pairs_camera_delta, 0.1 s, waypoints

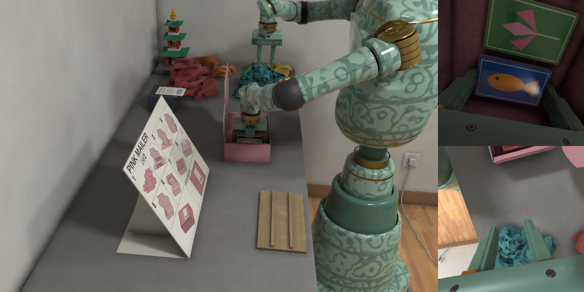R 175 -317 1779, -2 87 49, -100 -4 4, 36. L 104 17 1647, -1 87 50, 100 4 -4, 89. Base. Camera 1659, 2 -86 -50

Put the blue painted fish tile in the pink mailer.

R: position x=-1 y=+0 z=+0 | L: position x=+0 y=+4 z=+2 rotation rx=-0.2 ry=+0.1 rz=+0.5 grip=+13 | base forward=+0 left=+0 turn_left=+0.0
